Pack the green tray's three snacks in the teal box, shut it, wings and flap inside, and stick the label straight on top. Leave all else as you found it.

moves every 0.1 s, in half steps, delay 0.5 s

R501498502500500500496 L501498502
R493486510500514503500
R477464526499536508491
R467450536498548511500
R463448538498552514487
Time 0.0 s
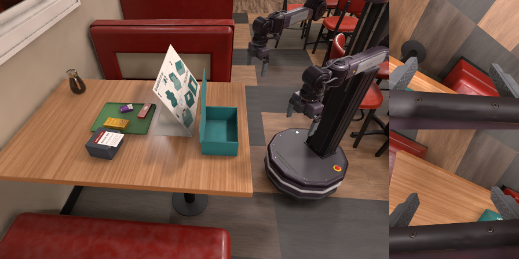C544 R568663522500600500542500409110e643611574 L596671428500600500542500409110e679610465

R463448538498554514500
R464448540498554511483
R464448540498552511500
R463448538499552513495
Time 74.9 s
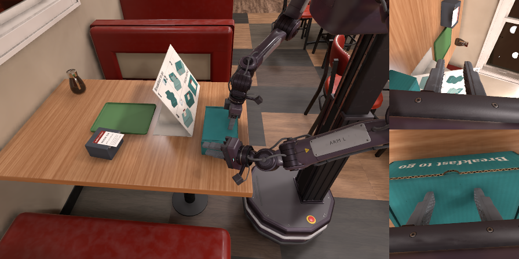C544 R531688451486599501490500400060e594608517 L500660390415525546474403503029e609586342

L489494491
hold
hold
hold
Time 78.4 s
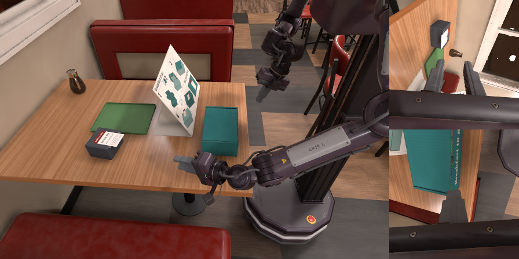C544 R556652444462593500593538503000e597608523 L479655373414524546475403503029e597585343

R496500505497500500500 B530485490
B538481487
B544477484
B548475483
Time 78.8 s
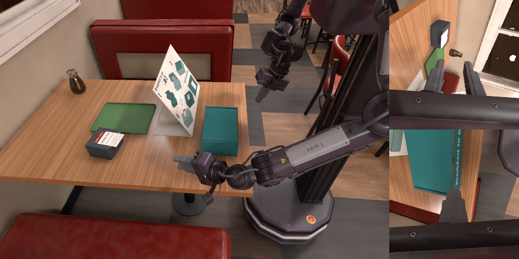C544 R555652445462593500593538502000e596608524 L478655374415524546475403503029e595585345

B548475483
B547476483
B544477484
B539480486
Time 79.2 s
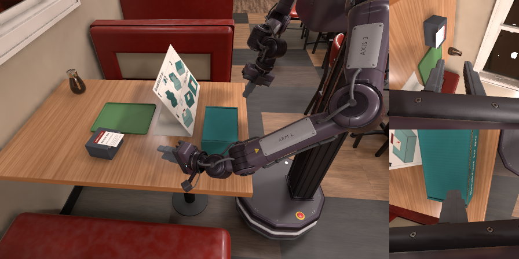C544 R538652457462593501593538498000e583608535 L459656389416524549475403504029e575585355

B532484489
B523489492
B512494496
hold
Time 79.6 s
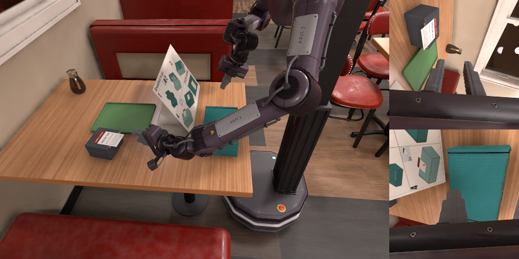C544 R520652471463593502593537494000e570608545 L438656407419524553475403506029e555585365

hold
hold
hold
hold
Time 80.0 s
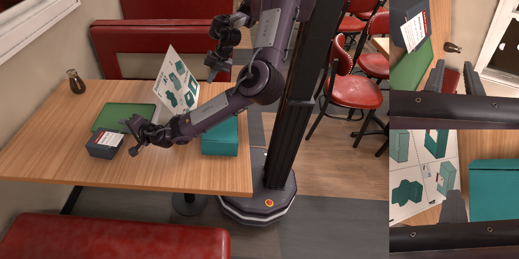C544 R508652482463593503592537491000e559608555 L423656420421525556475403506029e537585376

hold
R502500503
hold
hold
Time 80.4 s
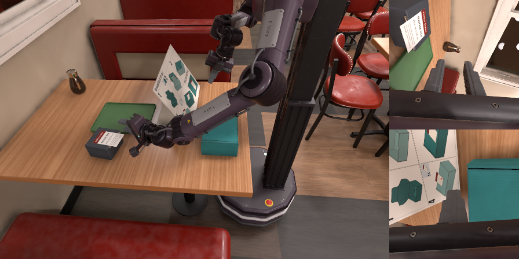C544 R510652480462593504592538491000e559608555 L425655418420524556475403506029e538585376

hold
R501502502 L501502502
R500514503e499514498 L501514504e497516502
R501532504e500534497 L502528503e498532501
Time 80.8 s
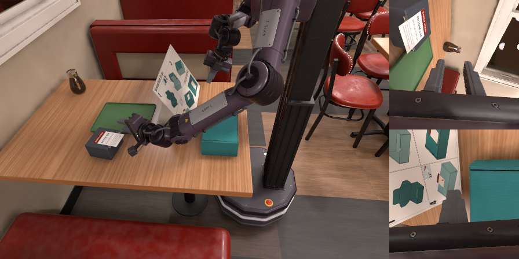C544 R508652481463593504592537491000e558608555 L424656420420524556475403506029e537585376

R502544503e496542501 L503542500e498544504
R503550500e485538506 L502550499e494548509
R503548500e488538504 L502546503e496548508
R501540502e499542498 L502538503e498542501
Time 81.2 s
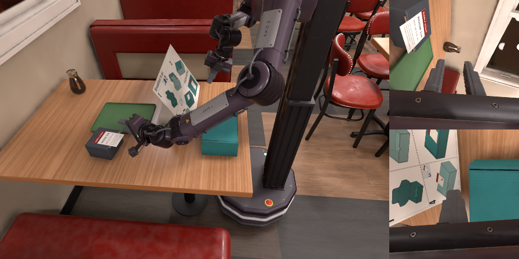C544 R509652481463593504592537491000e558608555 L424656419420524556475403506029e537586376

R504538502e502542496 L503536500e498540501
R504536502e504542495 L503534500e498540501
R503526500e515546490 L503524500e501534494
L503510500
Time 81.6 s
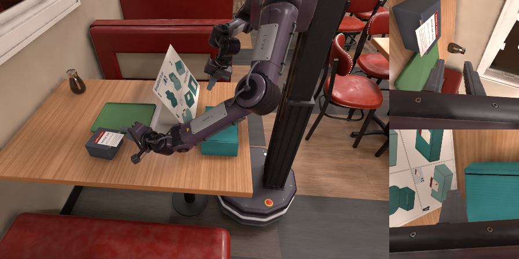C544 R508663481463593504592537491000e557616556 L424667419421524556475403506029e537594377

hold
L502496503
hold
hold
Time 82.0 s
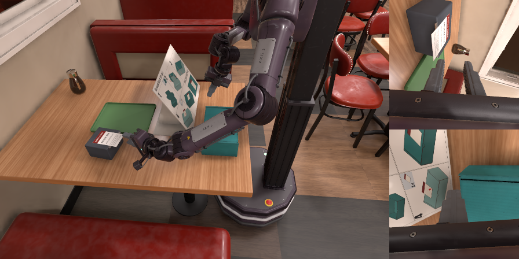C544 R508671481463593504592537491000e557625556 L424675419420524556475403506029e537603377

L488530525
L476558546500500500496
L468564555
L462552547500500500494
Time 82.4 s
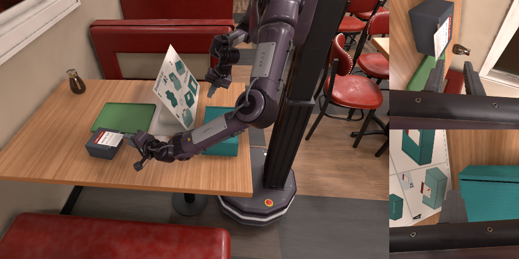C544 R509672481463593504592537491000e559628555 L424675419420524556475403506029e537605376

L463532534
L462512519
R503500500 L465502510497500500500
L471498508
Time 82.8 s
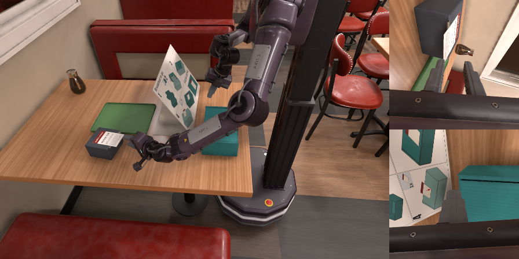C544 R509672481463593504592537491000e558628555 L420684425421524556475403506029e533610383

L485496506
L496496505
hold
L503496500500500500478
